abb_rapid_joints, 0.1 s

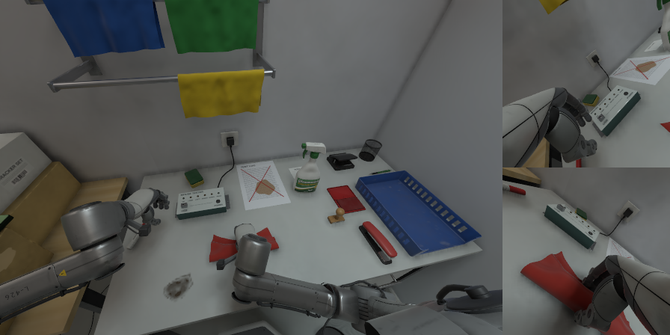R joints 11 19 -62 123 -16 -96 64, 423 -43 747, -1 -1 -100, 100 1 -1, 32, tips 14 21 134, 25 69 136, 6 69 135, -11 66 132. L joints 27 62 -53 141 14 -72 66, 518 205 900, 17 -4 -98, -95 25 -17, 33, tips 15 -26 134, 25 -76 135, 7 -76 135, -11 -76 131. Torso joints 709. Base. Head -11 43. Camera 134 -15 1413, 72 -15 -68, -20 -98 0
T_ROB_R: MoveAbsJ [10.9,19.0,-62.4,123.0,-15.8,-95.6,64.1], vmax, fine, tool0;
T_ROB_R: g_MoveTo 31.7;
T_ROB_R: Set_thumb [13.7,21.0,134.3];
T_ROB_R: Set_index [25.3,68.7,135.5];
T_ROB_R: Set_middle [6.3,69.0,134.9];
T_ROB_R: Set_ring [-11.1,65.9,132.1];
T_ROB_L: MoveAbsJ [26.6,62.0,-52.6,140.9,14.3,-71.8,66.0], vmax, fine, tool0;
T_ROB_L: g_MoveTo 33.2;
T_ROB_L: Set_thumb [14.6,-26.3,133.6];
T_ROB_L: Set_index [25.1,-75.8,135.1];
T_ROB_L: Set_middle [6.8,-75.6,135.1];
T_ROB_L: Set_ring [-11.2,-76.1,131.4];
Set_torso [708.7];
Set_base [0.0,0.0,0.0];
Set_head [-11.5,42.9];

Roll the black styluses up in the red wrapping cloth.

T_ROB_R: MoveAbsJ [10.8,19.1,-62.4,122.8,-15.7,-95.4,64.2], vmax, fine, tool0;
T_ROB_R: g_MoveTo 16.9;
T_ROB_R: Set_thumb [15.7,36.8,131.3];
T_ROB_R: Set_index [24.2,60.0,132.8];
T_ROB_R: Set_middle [6.3,66.0,133.9];
T_ROB_R: Set_ring [-11.0,62.4,131.1];
T_ROB_L: g_MoveTo 33.3;
T_ROB_L: Set_thumb [14.8,-26.1,133.6];
T_ROB_L: Set_index [25.1,-76.1,135.1];
T_ROB_L: Set_middle [6.7,-75.3,135.0];
T_ROB_L: Set_ring [-11.2,-76.2,131.3];
Set_base [-0.1,0.0,0.0];
